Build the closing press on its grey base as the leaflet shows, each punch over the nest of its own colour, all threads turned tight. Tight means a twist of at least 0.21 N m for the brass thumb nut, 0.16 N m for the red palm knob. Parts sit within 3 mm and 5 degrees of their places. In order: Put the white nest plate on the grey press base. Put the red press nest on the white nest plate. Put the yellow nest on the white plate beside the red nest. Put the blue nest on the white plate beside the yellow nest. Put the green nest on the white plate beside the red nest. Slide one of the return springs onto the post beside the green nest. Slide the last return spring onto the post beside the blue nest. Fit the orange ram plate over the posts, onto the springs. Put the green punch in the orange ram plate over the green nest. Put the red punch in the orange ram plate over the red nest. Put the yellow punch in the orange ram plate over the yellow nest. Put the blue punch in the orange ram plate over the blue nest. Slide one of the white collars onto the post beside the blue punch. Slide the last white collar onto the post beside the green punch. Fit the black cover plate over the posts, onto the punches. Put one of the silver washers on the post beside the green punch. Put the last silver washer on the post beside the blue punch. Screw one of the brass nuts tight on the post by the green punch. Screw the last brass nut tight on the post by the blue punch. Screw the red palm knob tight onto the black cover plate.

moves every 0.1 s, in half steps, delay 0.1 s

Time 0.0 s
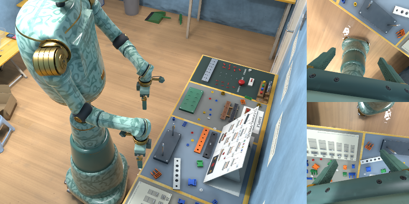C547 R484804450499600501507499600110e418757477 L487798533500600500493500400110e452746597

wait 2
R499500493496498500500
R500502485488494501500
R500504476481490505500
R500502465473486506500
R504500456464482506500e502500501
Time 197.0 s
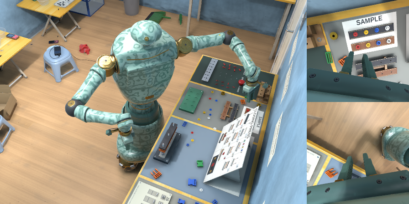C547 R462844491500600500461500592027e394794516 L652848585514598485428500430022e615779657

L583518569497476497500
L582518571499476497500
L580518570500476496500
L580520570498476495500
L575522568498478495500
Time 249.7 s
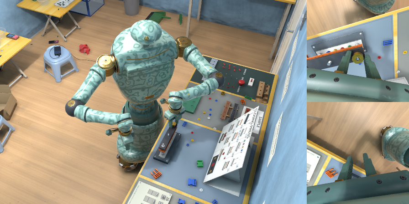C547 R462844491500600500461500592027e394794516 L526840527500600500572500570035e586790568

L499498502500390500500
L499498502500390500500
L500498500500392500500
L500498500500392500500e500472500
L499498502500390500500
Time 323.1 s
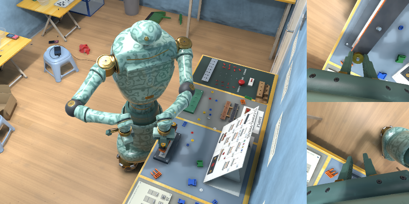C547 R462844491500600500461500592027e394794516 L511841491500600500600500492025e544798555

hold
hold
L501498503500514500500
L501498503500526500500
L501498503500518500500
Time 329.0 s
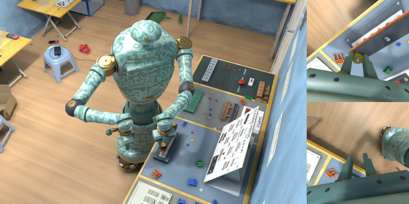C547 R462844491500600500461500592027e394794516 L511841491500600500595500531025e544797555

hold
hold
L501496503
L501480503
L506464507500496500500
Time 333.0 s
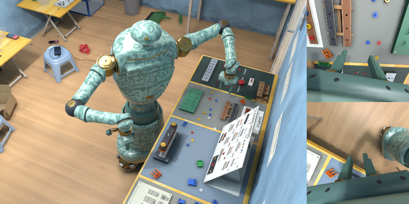C547 R462844491500600500461500592027e394794516 L615846604500600500415500552054e606769673

L557512564500464500500e476490531
L557514564501464498500e481492524
L559516565501462498500
L558514563500464500500
L558514563500464500500
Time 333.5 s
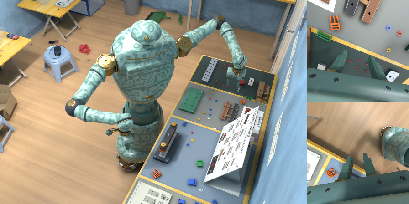C547 R462844491500600500461500592027e394794516 L631850621500600500402500519054e600766681

L558516563501462498500
L557518564501464498500
L554518561500466500500e499510502
L548516554500470500500e503514499
L537514540501476498500
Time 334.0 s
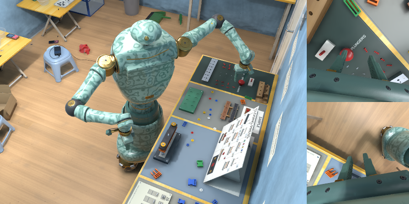C547 R462844491500600500461500592027e394794516 L646855639499600499401499484054e599766682

L522512525501486498500
L510508511501494498500
hold
hold
L500498500500500500500
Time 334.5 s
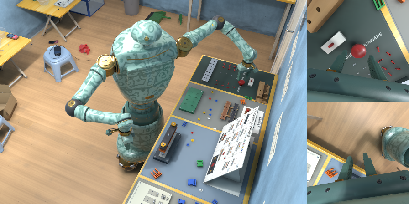C547 R462844491500600500461500592027e394794516 L652858645500600500404500472054e600768681

hold
L500502500
L498510499
L496520498
L498528499
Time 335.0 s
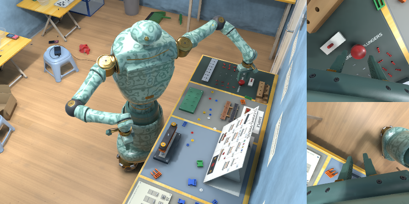C547 R462844491500600500461500592027e394794516 L652859645500600500404500472054e600768681

L500530500
L500526500
L499520502
L499510502
hold
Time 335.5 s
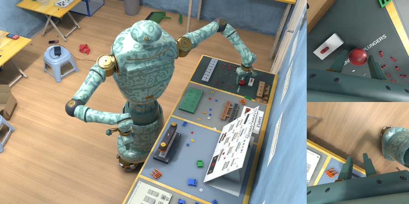C547 R462844491500600500461500592027e394794516 L652866644500600500404500472054e602770679

L500500500
L498500499500500500460
L498500499500500500460
L500498500500500500460
L500498500500500500490
L500498500500500500490
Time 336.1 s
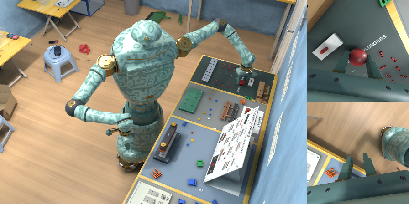C547 R462844491500600500461500592027e394794516 L652866644500600500404500472042e603770678

L500500500500500500490
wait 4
L498476499
L493452495500498500500
L473438477500496500500e480478520
L456434456500492500500e481476518
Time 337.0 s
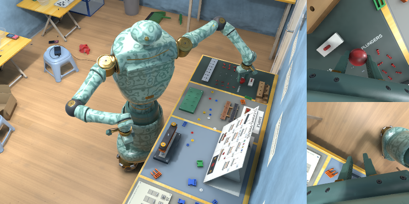C547 R462844491500600500461500592027e394794516 L651860643500600500404500471042e601768680

L443438440500488500500e484472511
L434450432501488503500e494476499
L427460427501488503500e501482494
L426466424499486502500e504484491
L425470423499484502500e513492481
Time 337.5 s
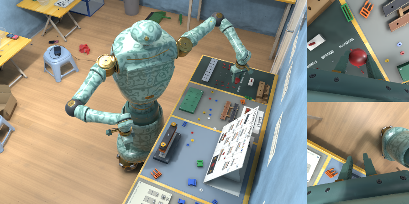C547 R462844491500600500461500592027e394794516 L634846626500600501408501461042e598762682

L423474422499486502500e519500476
L425478421499486502500e526508470
L425480423499486502500e532516462
L423482422499486502500e538526453
L424482420500486500500e543540447
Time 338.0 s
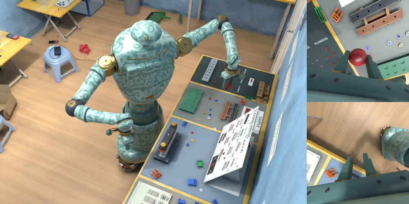C547 R462844491500600500461500592027e394794516 L614839604500600501414500449042e604762674

L425484421500484500500
L425486423499484502500
L425488423497486501500
L423488422498486499500
L423488422500484500500e519588377
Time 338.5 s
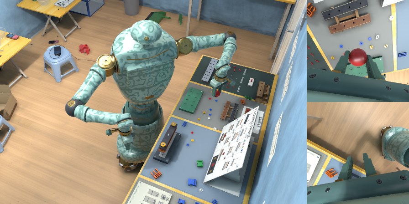C547 R462844491500600500461500592027e394794516 L593835583500600500422500438042e616779655

L425490421500484500500
L425490421500484500500
L423490422499486502500
L423492422499486502500
L423492422497484501500
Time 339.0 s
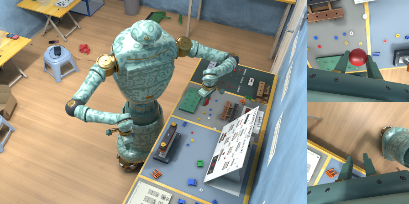C547 R462844491500600500461500592027e394794516 L572832561500600501431501427042e617795619

L423492422497484501500
L424494425499486502500
L425496423499486502500e452476405
L425496423497484501500e447470411
L423496422497484501500e439480416
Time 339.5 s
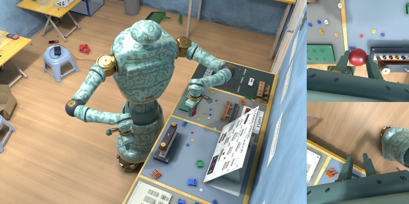C547 R462844491500600500461500592027e394794516 L551831540500600501442501419042e606792589

L423496422497484501500e431494424
L425498423499484502500
L425500421499486502500
L428504425497486501500
L436506432497486501500e422506455
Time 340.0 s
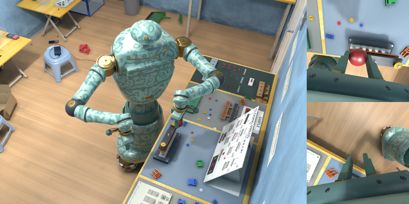C547 R462844491500600500461500592027e394794516 L533830520501600502453502412042e586787567

L452508450497490503500
L470508469497494503500
L487506485
hold
hold
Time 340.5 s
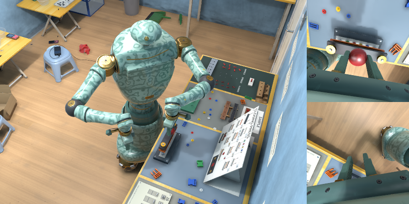C547 R462844491500600500461500592027e394794516 L521832508500600500460500409042e571788560

hold
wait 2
L497500503
L492502503
L491504505
L492504503
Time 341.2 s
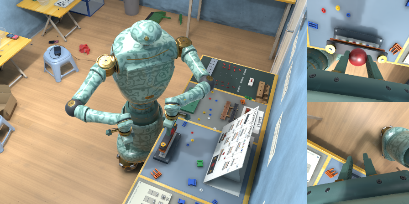C547 R462844491500600500461500592027e394794516 L520832508500600500460500409042e571788560

L492504503
L494506504
L497508503
L499508502
L500508500
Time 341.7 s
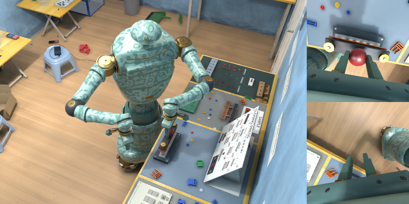C547 R462844491500600500461500592027e394794516 L519834509500600500460500409042e570790559

L502508501
L502510501
L502508501
L500498500
L502498501
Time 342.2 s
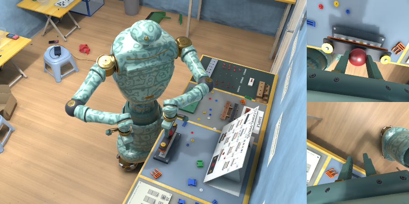C547 R462844491500600500461500592027e394794516 L518836509500600500459500409042e570791560

hold
hold
hold
hold
L502498501500544500500
L502498501500590500500
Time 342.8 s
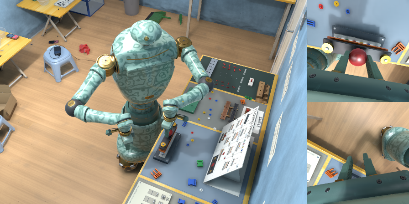C547 R462844491500600500461500592027e394794516 L518836509500600500456500410042e570791560

L502500501500606500500e488532501
L502500501500606500500
L502500501500606500500
L502500501500608500500e484532502
L502500501500606500500
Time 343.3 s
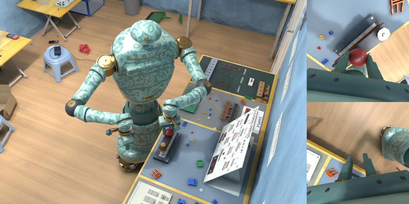C547 R462844491500600500461500592027e394794516 L519836509500600500402500479042e568798560

L500500500500606500500e490516502
L500500500500608500500e496504500
L500500500500608500500e499502502
L500500500500608500500e500502500
L500500500499606502500e502500501
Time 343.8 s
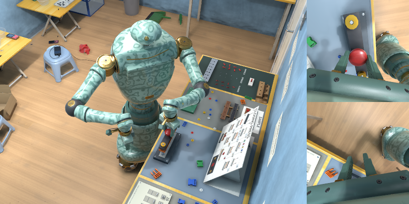C547 R462844491500600500461500592027e394794516 L519836509500600500438500579042e566802561

L500500500499608502500e502498501
L500500500500608500500
L499500502500608500500e498504499
L499500502500606500500e503498499
L499500502500606500500e500498500
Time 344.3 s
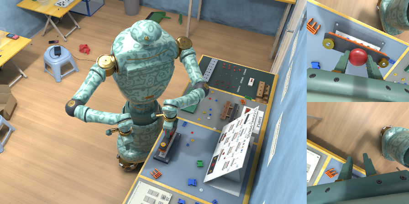C547 R462844491500600500461500592027e394794516 L519836509500600500535500594042e566803561

L499500502500606500500e500500500
L499500502502608501500e503498499
L501500503502606501500e503498499
L501500503500606500500e499504502
L501500503500606500500e497502501
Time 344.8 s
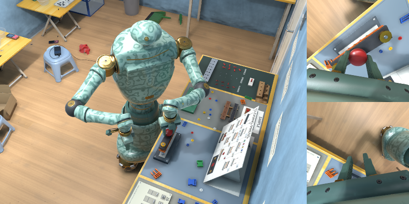C547 R462844491500600500461500592027e394794516 L519837509500600500598500520042e566802560

L501500503500606500500e500498500
L501500503500608500500e500500500
L501500503500608500500e500502500
L501500503500608500500e503498499
L503500503500608500500
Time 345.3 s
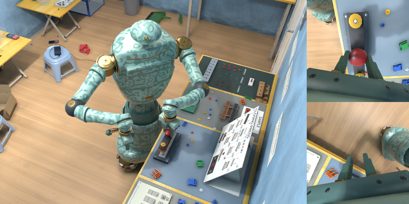C547 R462844491500600500461500592027e394794516 L518837509500600500569500428042e565802561

L503500503500608500500
L503500503500608500500
L504500502500600500500e473536506
L502500501500562500500
L502500501500520500510
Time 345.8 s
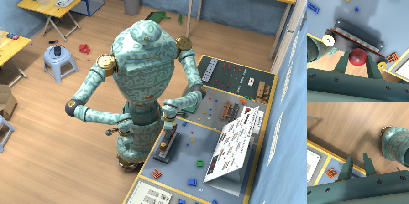C547 R462844491500600500461500592027e394794516 L518837509500600500486500401042e562808561

hold
L502500501
L499500502500500500500
L499498502500492500500
L499498502500454500500
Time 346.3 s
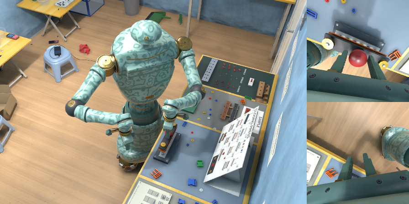C547 R462844491500600500461500592027e394794516 L519837509500600500478500403052e561809562

L500498500500412500500e514482498
L502498501500394500500
L499500502500390500500
L499498502500390500500
L502498501500392500500e515474496
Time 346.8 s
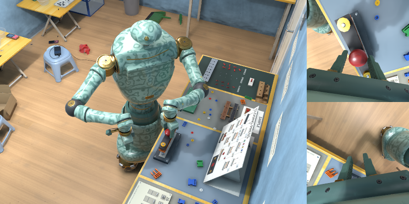C547 R462844491500600500461500592027e394794516 L519837509500600500560500420052e565803561

L500498500500392500500
L500498500500390500500
L499498502500390500500
L499498502500390500500
L499498502500390500500
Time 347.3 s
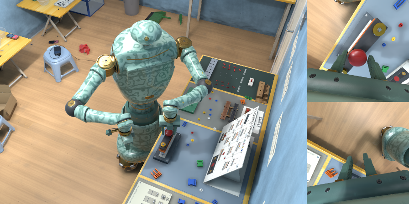C547 R462844491500600500461500592027e394794516 L519837509500600500599500511052e569795560

L500498500500390500500e507474499
L500498500500392500500
L499498502500392500500
L499498502500390500500
L499498502500392500500
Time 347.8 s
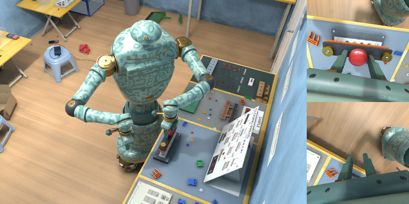C547 R462844491500600500461500592027e394794516 L519837509500600500540500592052e571787559

L500498500500390500500
L500498500500390500500
L499498502500392500500
L499498502500392500500
L499498502500392500500
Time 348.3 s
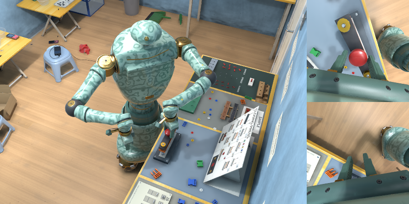C547 R462844491500600500461500592027e394794516 L519837509500600500441500581052e571777559

L499498502502390501500
L500498500502390501500
L500498500500390500500
L499498502498392499500
L499498502500392500500
